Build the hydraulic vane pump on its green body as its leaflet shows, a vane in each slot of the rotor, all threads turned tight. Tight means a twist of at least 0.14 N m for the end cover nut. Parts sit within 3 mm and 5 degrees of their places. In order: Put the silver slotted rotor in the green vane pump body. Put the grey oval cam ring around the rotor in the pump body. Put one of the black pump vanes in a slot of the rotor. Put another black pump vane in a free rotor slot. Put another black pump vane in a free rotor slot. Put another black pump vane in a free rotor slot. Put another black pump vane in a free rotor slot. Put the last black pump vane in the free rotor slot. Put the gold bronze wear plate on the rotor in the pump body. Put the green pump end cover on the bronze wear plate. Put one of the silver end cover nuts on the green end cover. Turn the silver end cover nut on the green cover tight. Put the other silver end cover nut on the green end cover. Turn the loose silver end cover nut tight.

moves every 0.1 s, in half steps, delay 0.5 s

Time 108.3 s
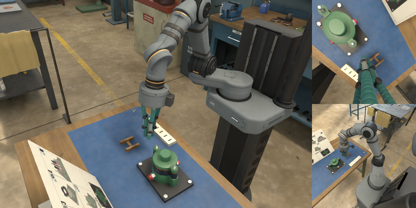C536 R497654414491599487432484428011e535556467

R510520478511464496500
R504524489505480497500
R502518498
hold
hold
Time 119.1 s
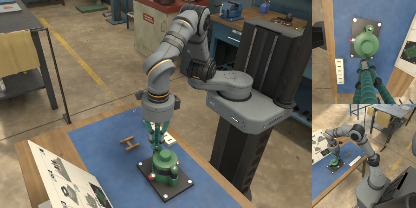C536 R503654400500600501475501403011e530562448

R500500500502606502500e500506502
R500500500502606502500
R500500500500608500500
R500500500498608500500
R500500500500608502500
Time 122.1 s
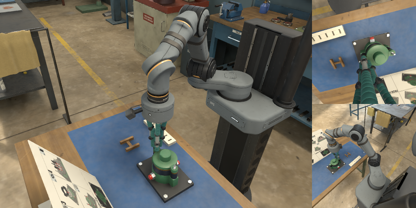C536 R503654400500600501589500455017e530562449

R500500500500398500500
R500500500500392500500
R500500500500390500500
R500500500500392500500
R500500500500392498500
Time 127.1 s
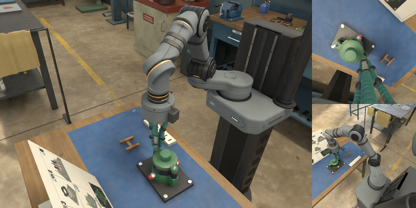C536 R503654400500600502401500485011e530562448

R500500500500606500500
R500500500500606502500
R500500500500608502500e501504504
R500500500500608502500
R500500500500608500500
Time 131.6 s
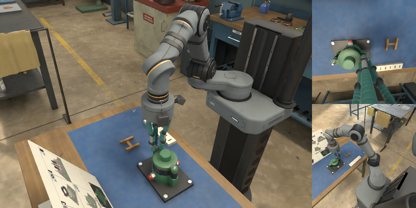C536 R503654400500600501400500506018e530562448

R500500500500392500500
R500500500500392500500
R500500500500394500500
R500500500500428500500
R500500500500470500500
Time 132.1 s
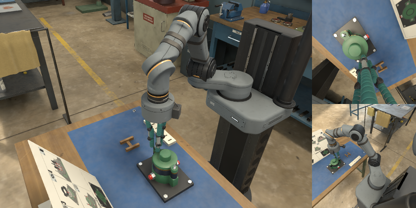C536 R503654400501600501441501419018e530562449

hold
hold
R500500500500502500481
hold
R500500500
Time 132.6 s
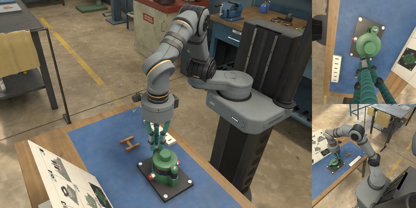C536 R503654401500600501510501400018e530562448

hold
hold
hold
hold
hold
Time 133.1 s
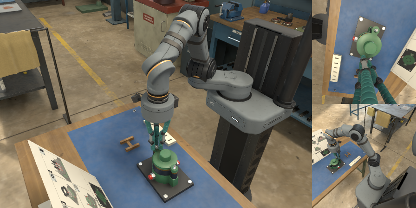C536 R503654400500600501509501400012e530562448

R500500500500502500500
R500500500500536500500
R500500500500580502500
R500500500502604502500
R500500500500610500500e498506500
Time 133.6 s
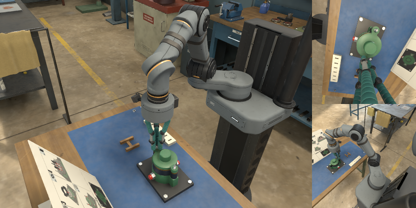C536 R503654400500600501509501400011e530562448

R500500500500612500500
R500500500500612500500
R500500500500612500500
R500500500500612500500
R500500500500612502500
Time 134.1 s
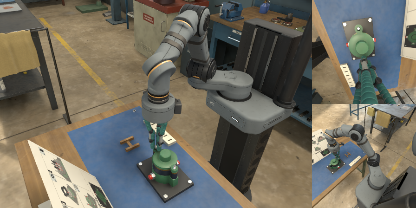C536 R503654400500600501444501417011e530562448

R500500500500610502500
R500500500500610500500e496506501
R500500500500610500500
R500500500500612500500
R500500500500612502500
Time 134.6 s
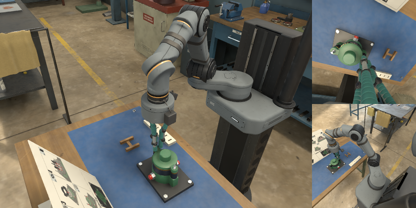C536 R503654400500600501400500507011e530562448

R500500500500612502500
R500500500500610502500
R500500500500610500500
R500500500500612500500
R500500500500612502500e500504502
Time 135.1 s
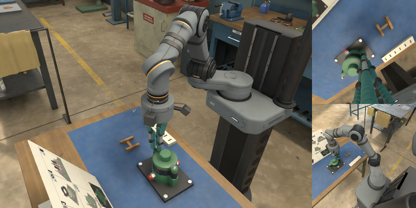C536 R503654400500600501455499589011e530562448

R500500500500610502500
R500500500500610502500
R500500500500612500500
R500500500500612500500
R500500500500612502500
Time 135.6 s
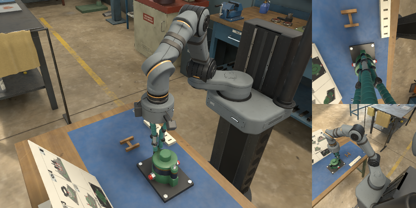C536 R503654400500600501554499584011e530562448

R500500500500612502500
R500500500500608500500e498504500
R500500500502574500500
hold
R500500500500506500500
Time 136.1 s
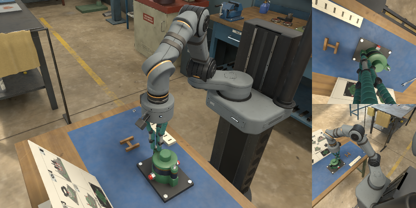C536 R503654400500600501600500497011e530562448

hold
hold
R500500500500498500510
R500500500500498500507
R500500500500500500500
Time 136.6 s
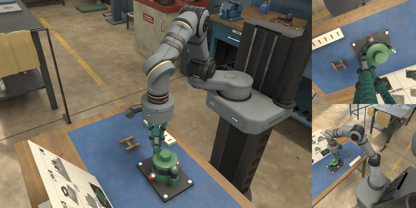C536 R503654400500600501584501446011e530563448

hold
R500500500500498500500
R500500500500464500500
R500500500500420500500
R500500500500398498500
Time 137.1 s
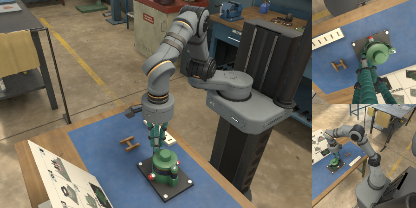C536 R503654401500600501584501446018e530563448

R500500500500394498500
R500500500500392500500
R500500500500390500500
R500500500500390500500
R500502500500392498500
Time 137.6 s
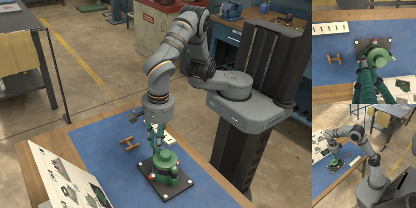C536 R503654400500600501600500492018e530562448

R500500500500392498500e496508503
R500500500500392500500
R500500502500392500500
R500500500500392498500
R500500498500392498500
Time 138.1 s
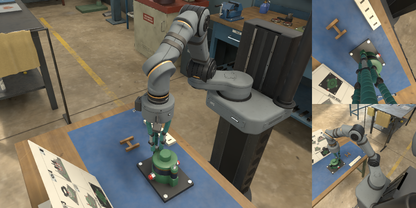C536 R503654400500600501560499580018e530562448

R500500500500392498500
R500500500500392500500
R500500500500392500500
R500500500500392500500
R500500500500392498500
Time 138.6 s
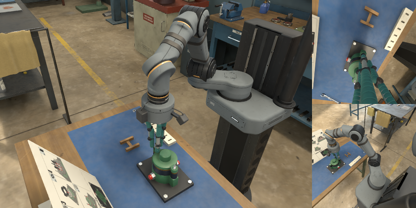C536 R503655400500600501465499594018e530563448

R500500500500392498500
R500500500500392500500
R500500500500392500500
R500500500500392500500
R500500500500392500500
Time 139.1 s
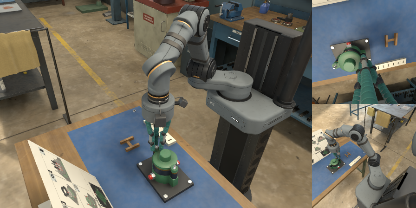C536 R503654400500600501402500520018e530562448

R498500500500392500500
R498500500500392500500e498504500
R500500500500394500500
R500500500500428500500
R502500500500470500500
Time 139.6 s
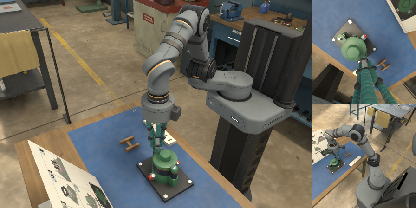C536 R503654400500600501430501428018e530562448

hold
hold
R500500500500502500481
hold
hold
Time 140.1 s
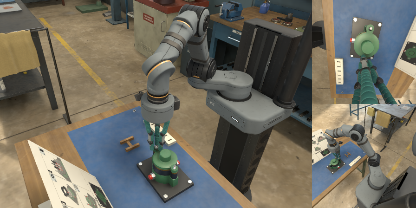C536 R503654400500600501496501400018e530562448

hold
hold
hold
hold
hold
hold
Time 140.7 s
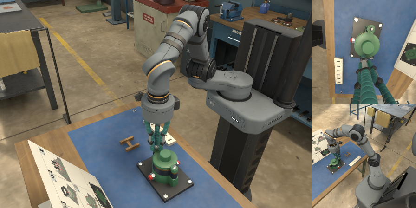C536 R503654400500600501496501400017e530562448

hold
R500500500500502500500
R500500500500536500500
R500500500500578500500
R500500500500602500500
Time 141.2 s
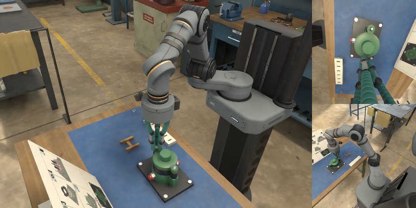C536 R503655400500600501495501400011e530562448

R500500500502608500500e498506500
R500500500502608500500
R500500500500608502500
R500500500500608502500
R500500500500608500500
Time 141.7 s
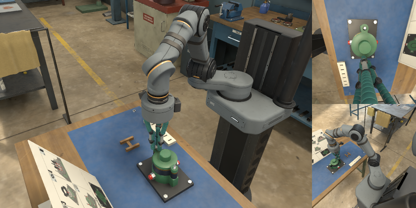C536 R503655400500600501459501409011e530562448

R500500500500608500500
R500500500500608500500
R500500500500608500500
R500500500500608502500e501504504
R500500500500608502500
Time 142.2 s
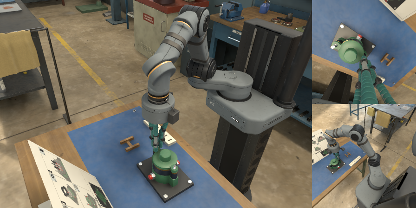C536 R503655400500600501401500486011e530562448

R500500500500608500500
R500500500500610500500
R500500500500610500500
R500500500500608502500
R500500500500606502500
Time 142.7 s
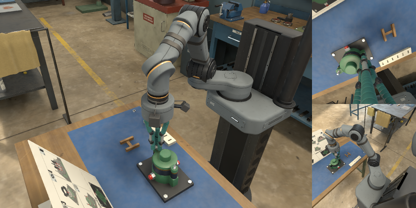C536 R503655400500600502435499576011e530563448

R500500500500584502500
R500500500500554500500
R500500500500538500500
R500500500500536500500
R500500500500534500500e498506502
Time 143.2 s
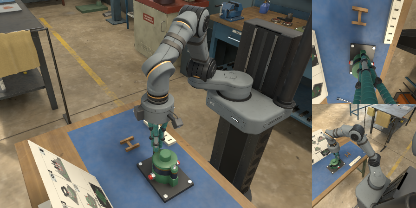C536 R503655400500600501530499596011e530562448

R500500500500534500500
R500500500500534500500
R500500500500536500500
R500500500500536502500
R500500500500534502500
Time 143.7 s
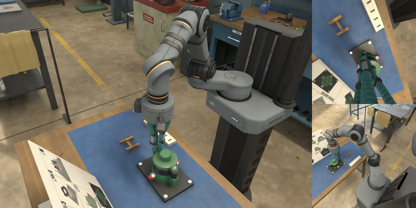C536 R503655400500600501571499571011e530563448

R500500500500534500500
R500500500500536500500
R500500500500536500500
R500500500500534500500
R500500500500536500500
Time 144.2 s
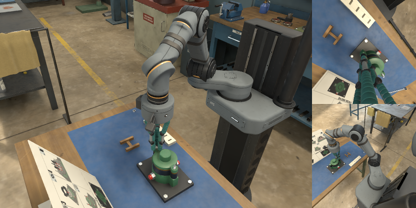C536 R503655400500600501590500544011e530563448

R500500500500536500500
R500500500500528500500
R500500500500518500500
R500500500500514500500
R500500500500500500500
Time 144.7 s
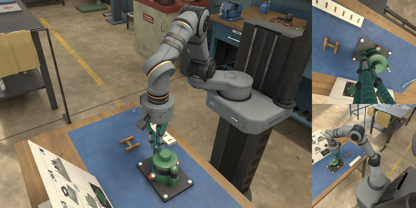C536 R503655400500600501599500514011e530563448

hold
hold
hold
hold
R500500500500500500511
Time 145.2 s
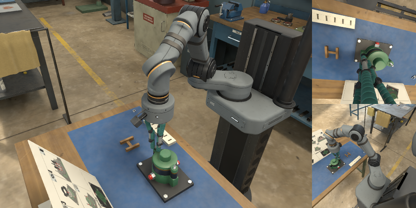C536 R503655400500600501600500495011e530562448

hold
hold
hold
hold
R500488502500498500500
R499472504500496500500
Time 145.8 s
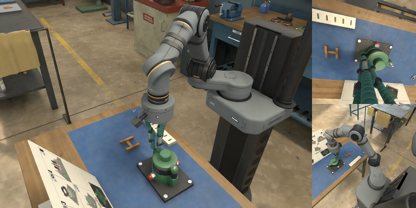C536 R503655400500600501600500497014e530562448

R493456524501478504500
R486446552501454506500
R481454577502436508500
R478472592504426509500
R475488595506420511500
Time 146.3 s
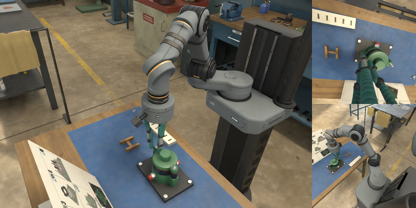C536 R503653401500600501600500498022e531561449

R475498595509418513500
R475506595511418512500
R475510595510420510500
R473516595512420510500
R473520595515420511500
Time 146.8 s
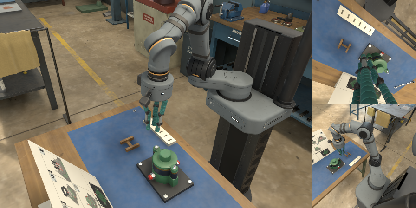C536 R498643418493600500588506547022e536555468

R473522595517422513500
R473526595519422512500
R471532596521422512500
R468536594521422512500
R469540588521428512500
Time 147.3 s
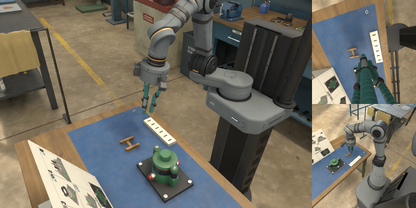C536 R491645444482598499530506595022e543552486

R469544580520438510500
R474544563518450509500
R476542544514464507500
R483534526509480504500
R488524511504492501500
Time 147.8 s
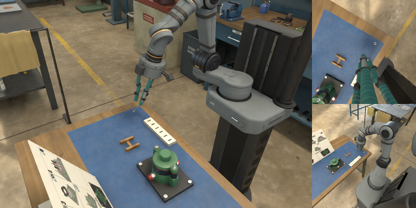C536 R484654469471596499459489591022e547552497

R495514503
hold
hold
hold
hold
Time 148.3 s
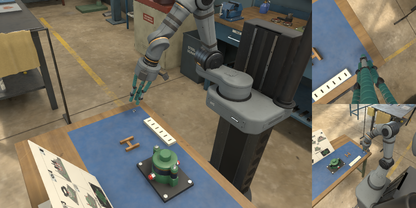C536 R478665482466594500432476569022e541554499

R498508500500500490500
R498520502501498477500
R496532503501498463500
R496540503499500457500
R498540500499500465500
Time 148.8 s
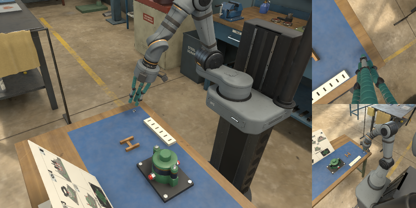C536 R477666482466594500432476569022e540554498

R500534500500498480500
R502526502500498492500
R500518502
R498510500
hold
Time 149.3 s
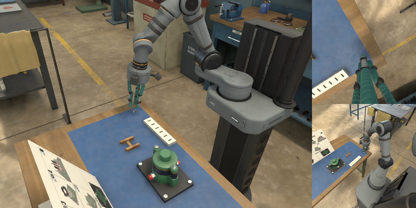C536 R477673483494600500427496568022e523561495

R500500500
hold
R500500500500502500477
hold
R500500500
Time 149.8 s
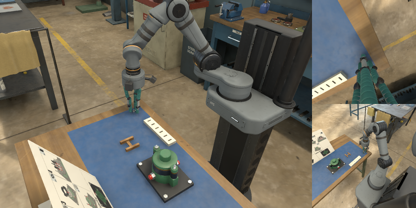C536 R477678483500600500426500568022e518564494

hold
hold
hold
hold
hold
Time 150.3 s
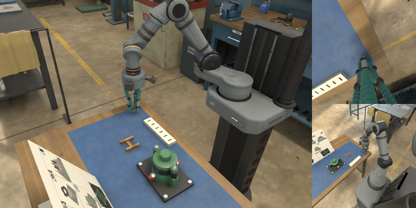C536 R477678483500600500427500568014e519564494

R500498500
R500488500
R502474498500498500500
R506458489498492502500
R509444476495482505500
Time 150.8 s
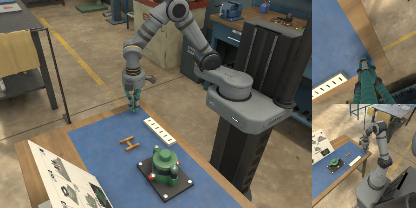C536 R477678483500600500427500568011e519564494

R519430451490466510500
R528422427487452515500
R534428407486440521500
R538438396488432523500
R539448392493428524500
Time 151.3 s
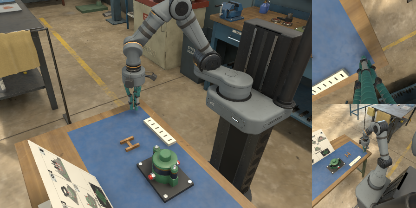C536 R478671481498600499424499565011e525560495

R543454389495426524500
R542460387501426522500
R544464387505426524500
R546470384511426522500
R546474384514426520500
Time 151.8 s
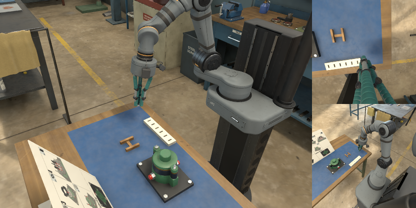C536 R485653459484597484403488520011e544552495

R546480384517424515500
R546484384520424510500
R546490386524426507500
R547496390527426503500e471526388
R546504395528428498500e473532377
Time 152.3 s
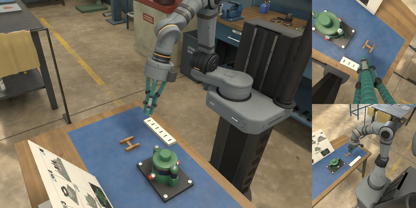C536 R497643429478595476417469454011e547551488

R543512401525430493500
R535522413520438490500
R528530429518450490500
R519534453511466494500
R512536471505478497500
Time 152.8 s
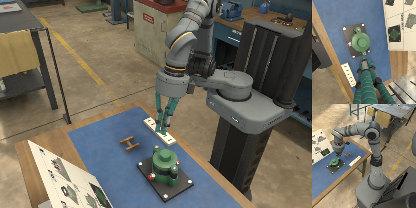C536 R509640399487598486470482406011e540556460

R505530487502490498500
R501520496
hold
hold
hold
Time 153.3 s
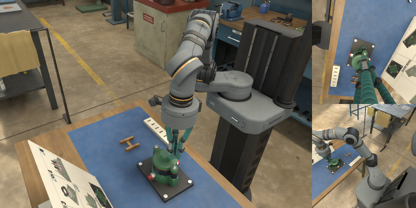C536 R517647380499600500515500401011e536564435

hold
hold
hold
hold
R498502500
